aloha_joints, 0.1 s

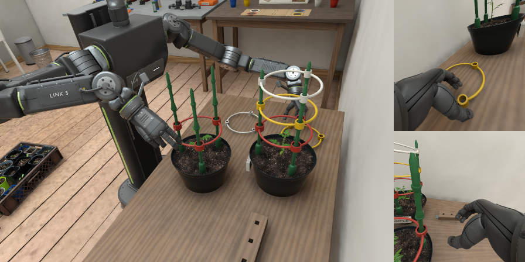R joints 128 75 -121 127 71 -55 81, 491 -241 303, 11 39 -92, 97 -24 2, 39, tips 12 13 105, 20 65 106, 5 65 105, -8 34 55, -18 32 50. L joints 41 37 -25 49 86 -66 -34, 596 332 33, -16 -39 -91, -92 39 0, 54, tips 13 -6 104, 20 -70 106, 5 -73 105, -8 -34 56, -18 -33 50. Torso joints 647. Base. Camera 912 -576 737, -55 56 -62, 77 63 -11
[0.722, 0.654, -0.445, 0.854, 1.495, -1.152, -0.586, 0.66, 0.013, -0.006, 0.104, 0.020, -0.070, 0.106, 0.005, -0.073, 0.105, -0.008, -0.034, 0.056, -0.018, -0.033, 0.050, 2.226, 1.309, -2.105, 2.222, 1.237, -0.963, 1.421, 0.48, 0.012, 0.013, 0.105, 0.020, 0.065, 0.106, 0.005, 0.065, 0.105, -0.008, 0.034, 0.055, -0.018, 0.032, 0.050, 0.647, 0.000, 0.000, 0.000]

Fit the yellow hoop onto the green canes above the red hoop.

[0.724, 0.632, -0.443, 0.802, 1.494, -1.137, -0.631, 0.54, 0.013, -0.012, 0.104, 0.020, -0.066, 0.106, 0.005, -0.068, 0.105, -0.008, -0.034, 0.055, -0.017, -0.033, 0.051, 2.226, 1.309, -2.105, 2.222, 1.237, -0.963, 1.421, 0.48, 0.012, 0.014, 0.105, 0.020, 0.065, 0.106, 0.005, 0.065, 0.105, -0.008, 0.034, 0.054, -0.018, 0.032, 0.050, 0.647, 0.000, 0.000, 0.000]
